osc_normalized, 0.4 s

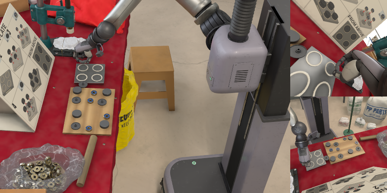R 564 -294 38, 0 0 -100, 94 -35 0, 0, tips 14 34 91, 16 43 92, 5 37 62, -8 34 56. Base. Camera 586 1229 1322, -13 -71 -70, -99 14 4

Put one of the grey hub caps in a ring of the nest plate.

[0.009, 0.181, 0.104, 0.002, 0.002, 0.083, 1.00, -0.001, 0.011, -0.005, 0.006, -0.010, -0.005, 0.001, 0.000, -0.030, 0.000, -0.002, -0.017, 0.000, 0.000, 0.000]
